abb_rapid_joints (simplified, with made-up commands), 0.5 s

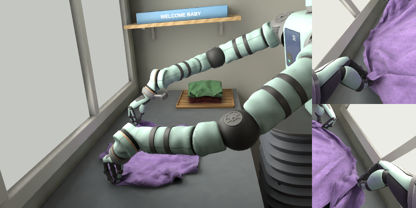R joints 69 29 -61 63 62 -50 42, 663 -55 858, 11 5 -99, 89 43 13, 0, tips 12 33 105, 18 39 105, 5 41 106. L joints 53 38 -40 54 81 -49 -4, 660 250 794, 6 -3 -100, -88 47 -7, 0, tips 13 -26 104, 18 -38 104, 4 -37 105. Torso joints 249. Base. Camera 339 958 1290, 21 -92 -32, -98 -20 -9
T_ROB_R: MoveAbsJ [69.2,29.0,-61.4,63.5,61.6,-50.1,41.5], v10, fine, tool0;
T_ROB_R: g_MoveTo 0.0;
T_ROB_R: Set_thumb [12.3,33.4,105.0];
T_ROB_R: Set_index [17.7,39.5,104.6];
T_ROB_R: Set_middle [5.0,40.6,105.6];
T_ROB_L: MoveAbsJ [53.3,37.6,-39.7,53.6,80.8,-49.0,-4.4], v10, fine, tool0;
T_ROB_L: g_MoveTo 0.0;
T_ROB_L: Set_thumb [12.8,-26.2,104.2];
T_ROB_L: Set_index [17.8,-37.7,104.0];
T_ROB_L: Set_middle [3.7,-37.3,105.1];
Set_torso [249.5];
Set_base [0.0,0.0,0.0];

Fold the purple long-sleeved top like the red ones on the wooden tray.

T_ROB_R: MoveAbsJ [71.5,23.8,-61.6,61.3,57.7,-51.3,46.5], v100, fine, tool0;
T_ROB_R: Set_thumb [15.3,56.0,95.3];
T_ROB_R: Set_index [15.8,26.2,98.2];
T_ROB_R: Set_middle [4.3,32.9,101.4];
T_ROB_L: MoveAbsJ [53.3,37.5,-39.7,53.4,80.9,-48.8,-4.7], v10, fine, tool0;
T_ROB_L: g_MoveTo 0.3;
T_ROB_L: Set_thumb [14.8,-48.1,96.2];
T_ROB_L: Set_index [15.9,-26.4,98.5];
T_ROB_L: Set_middle [4.1,-31.4,101.4];
Set_base [0.1,0.0,0.0];
